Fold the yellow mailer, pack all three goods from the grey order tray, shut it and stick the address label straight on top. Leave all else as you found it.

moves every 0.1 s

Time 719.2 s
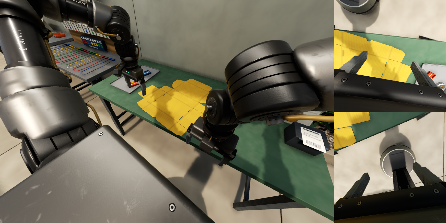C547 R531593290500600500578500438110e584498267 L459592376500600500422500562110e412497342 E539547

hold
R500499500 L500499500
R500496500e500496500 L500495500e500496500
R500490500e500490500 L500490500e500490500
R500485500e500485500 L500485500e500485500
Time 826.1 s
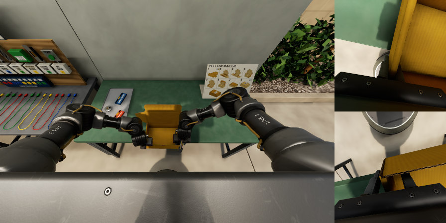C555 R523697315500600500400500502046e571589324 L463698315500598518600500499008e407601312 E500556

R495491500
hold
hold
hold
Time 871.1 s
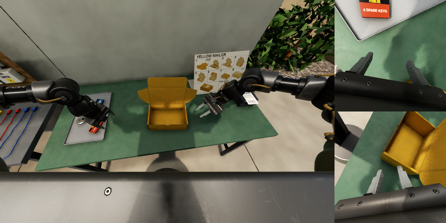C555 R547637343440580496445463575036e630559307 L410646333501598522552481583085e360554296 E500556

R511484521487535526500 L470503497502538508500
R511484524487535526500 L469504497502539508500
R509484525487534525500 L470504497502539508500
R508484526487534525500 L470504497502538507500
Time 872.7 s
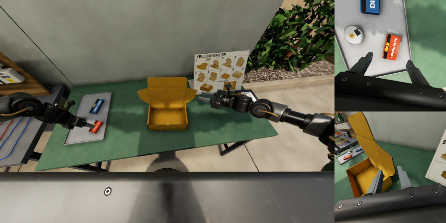C555 R550626366421531553556499583036e642580284 L377653330506597523596500473085e345553268 E500556

hold
L503516505500500500495
R500500500 L507531509
L507543512500499500500
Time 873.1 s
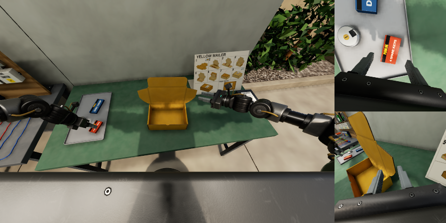C555 R550626366421531553556499583036e642580284 L378660332506597523596500474080e347556272 E500556

L505542512500499500488
L502531508
L502517504501500500500
L501506501
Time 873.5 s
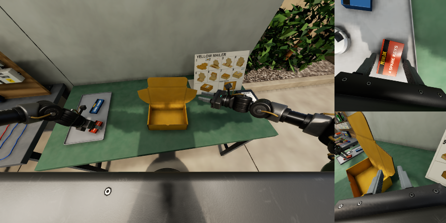C555 R550626366421531553556499583036e642580284 L379671334506597523597500474068e350562278 E500556

hold
hold
L500500501500500500460
L500500500500500500460
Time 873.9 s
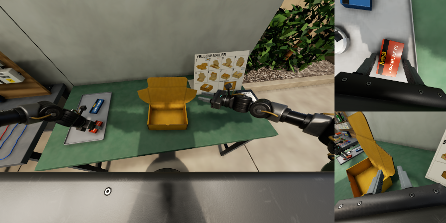C555 R550626366421531553556499583036e642580284 L379671335506597523597500474068e350562278 E500556

L500499500500500500460
L500499500500500500460
L500500500500500500460
L500500500500500500490
L500500500500500500490
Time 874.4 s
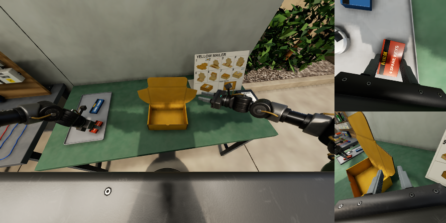C555 R550626366421531553556499583036e642580284 L379671335506597523597500474049e350562279 E500556

L500500500500500500490
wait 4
L500488500
L500473500
R500500500 L502453501
L508443500
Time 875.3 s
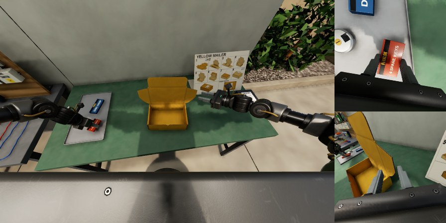C555 R550626366421531553556499583036e642580284 L379662334506597523597500474049e349558275 E500556

L527449503500499500500e500478504
L548465506500497500500
L564484509499496500500
L569495510499496500500
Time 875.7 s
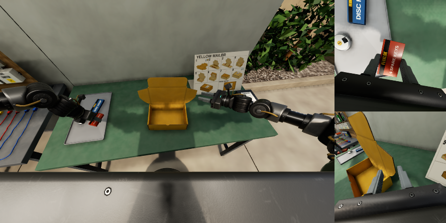C555 R550627367421531553556499583036e642581284 L394648337506597524597500478049e351553282 E500556

L569500509499496500500
L570501508500496500500e543502558
L570501508500495500500
L570501508500495500500
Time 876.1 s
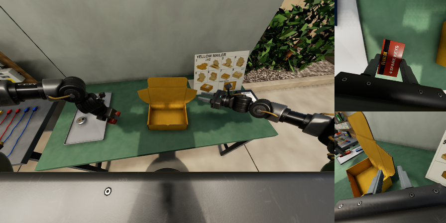C555 R550626366421531553556499583036e642580284 L421648340504597524599500483049e367554303 E500556

L570501508500495500500
L570501508500496500500
L571501509500496500500e568504542
L570501508500495500500e571501537
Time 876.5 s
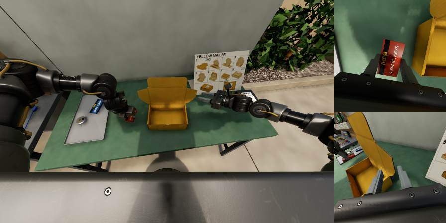C555 R550627366421531553556499583036e642580284 L447648343503597524599500489049e390556321 E500556

L570501508501495500500
L570501508501495500500
L570500508500496500500e576496518
L570500508500496500500e575492513
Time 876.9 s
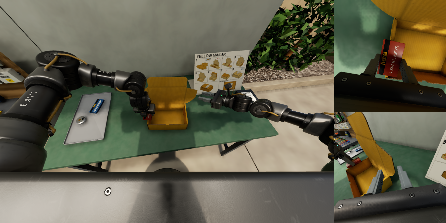C555 R550626366421531553556499583036e642580284 L473649346501597524600500496049e418556331 E500556

L570500509500496500500e574494507
L567501508500496499500e567501501
L555500506e553502498
L538500504e538504496
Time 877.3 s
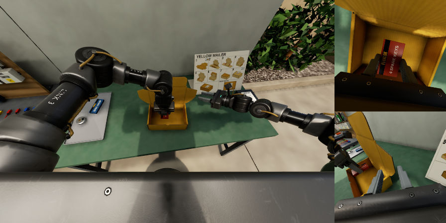C555 R550626366421531553556500583036e642580284 L498649349500597523600500500049e444555332 E500556

L519499502501500500500
hold
hold
hold
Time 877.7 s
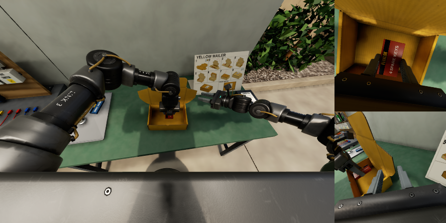C555 R550627367421531553556499583036e642581284 L503650350500597524600500500049e449557332 E500556

hold
L501517502
L501535503500499500500
L500548502
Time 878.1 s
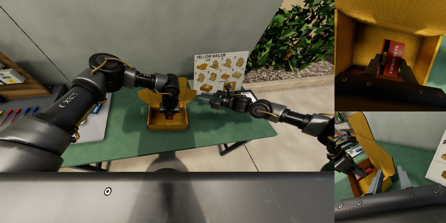C555 R550627367421531553556499583036e642581284 L503656350500597524600500501049e450561331 E500556

L500545502
L500535500
L500523499
L500511499
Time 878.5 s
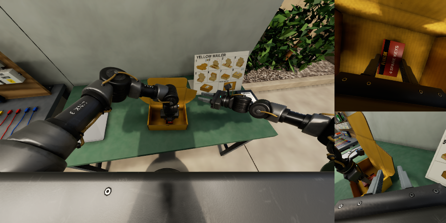C555 R550627366421531553556499583036e642581284 L503670350500597524600500501049e452571329 E500556

L500506500500499500510
hold
L500501500500500500500
hold
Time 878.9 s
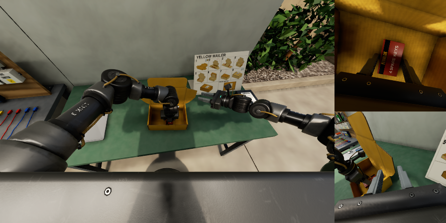C555 R550627366421531553556499583036e642581284 L504672350500597524600500502059e452572328 E500556

hold
hold
L499481496
L499462491
L494444492500501500500e487461510
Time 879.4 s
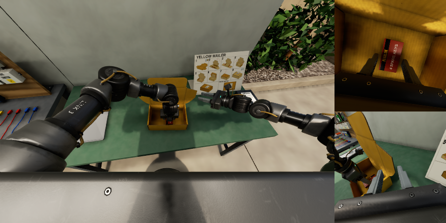C555 R550627366421531553556500583036e642581284 L503665349500597524600500502059e450568329 E500556

L485443494500502500532e479457510
L464455497500502500500e460463509
L445474495499502500500
L432490495499502500500
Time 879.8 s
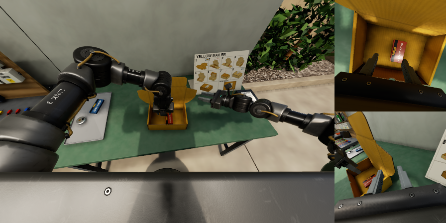C555 R550626367421531553556499583036e642580284 L492647347501597525600500499059e437554333 E500556

L428497494499503500500
L428500493500503500500
L429500494500503500500
L429500495e431495478
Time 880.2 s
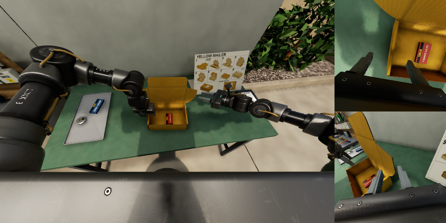C555 R550626366421531553556499583036e642580284 L465647345502597525600499495091e410553329 E500556

L429501498499502501500e432495474
L430501504499502501500e434496470
L431501511500503500500e438496465
L432500518500503500500
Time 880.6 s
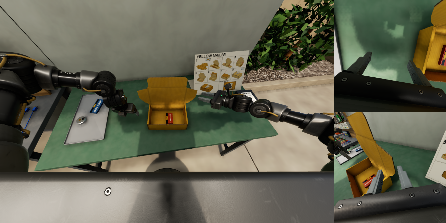C555 R550627366421531553556499583036e642580284 L439647346502597524600500492091e385552318 E500556

L432500522500503500500
L434501524500502500500
L435501525500502500500
L434501526500502500500
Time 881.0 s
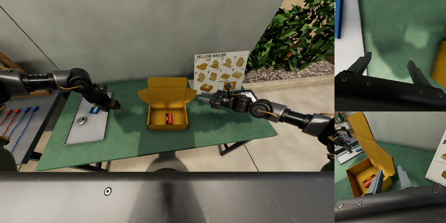C555 R550627366421531553556499583036e642581284 L414648355503597524599500489091e369551306 E500556

L434501526500503500500
L434501526e487497486
L434503525501503500500
L434507526
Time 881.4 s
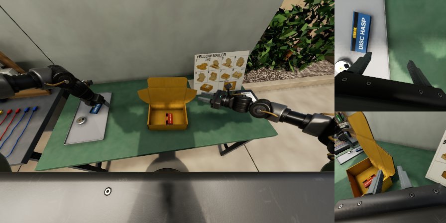C555 R550627366421531553556499583036e642580284 L389648365504597524599499485091e363550300 E500556

L437511524
L451512520
L466510514500500501500
L483506507
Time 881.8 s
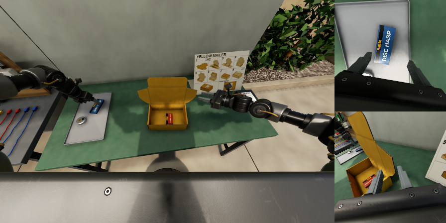C555 R550626366421531553556499583036e642580284 L369652372505597524599499484091e365554301 E500556

hold
hold
hold
hold
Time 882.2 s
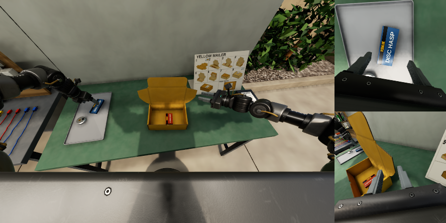C555 R550626367421531553556499583036e642580284 L367653373504597524599500484091e365555302 E500556

L497516506500499500494
L495532511500498500500
L496544513500497500500
L498543512500497500488
